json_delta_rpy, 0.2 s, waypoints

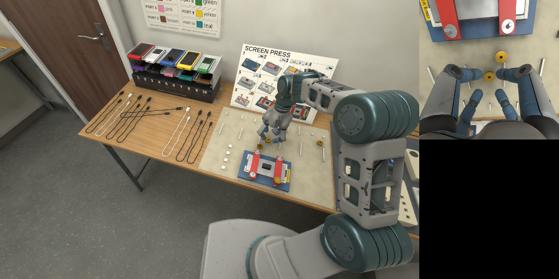R 549 -25 53, 0 0 -100, 87 50 0, 44, tips 0 -31 157, 32 0 157, 0 31 157, -32 0 157. Base. Camera 14 173 690, 59 8 -80, 13 -99 0

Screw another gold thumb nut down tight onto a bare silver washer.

{"arm": {"position": {"x": 1.5, "y": 0.4, "z": -3.8}, "rotation": {"roll": -0.1, "pitch": -0.5, "yaw": -0.2}, "thumb": {"thumb_x": 0.0, "thumb_y": -0.1, "thumb_z": 0.0}, "index": {"index_x": 0.1, "index_y": 0.0, "index_z": -0.1}, "middle": {"middle_x": 0.0, "middle_y": 0.1, "middle_z": 0.0}, "ring": {"ring_x": -0.1, "ring_y": 0.0, "ring_z": 0.0}}}
